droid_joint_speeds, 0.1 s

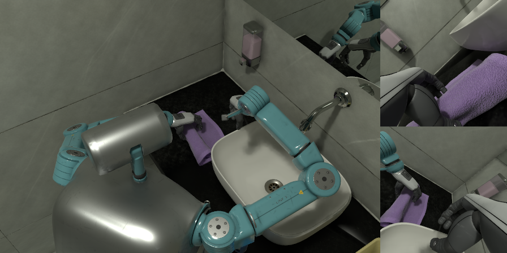R joints 115 43 -69 110 -95 81 -147, 541 -117 244, 0 0 -100, 81 59 0, 30, tips 15 24 124, 21 69 125, 4 70 126. L joints 64 39 -55 116 36 -59 32, 586 83 43, 24 -17 -95, -79 53 -30, 57, tips 15 -9 124, 21 -82 126, 4 -80 125. Torso joints 145. Base. Camera -313 -422 1235, 58 33 -75, 45 -89 -4

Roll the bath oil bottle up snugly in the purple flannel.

[0.00, 0.00, 0.00, 0.00, 0.00, 0.00, 0.00, 0.68, 0.000, 0.000, 0.000, 0.000, 0.000, 0.000, 0.000, 0.000, 0.000, 0.00, 0.00, 0.00, 0.00, 0.00, 0.00, 0.00, 0.49, 0.000, 0.000, 0.000, 0.000, 0.020, 0.000, 0.000, 0.016, 0.000, 0.000, 0.000, 0.000, 0.00]
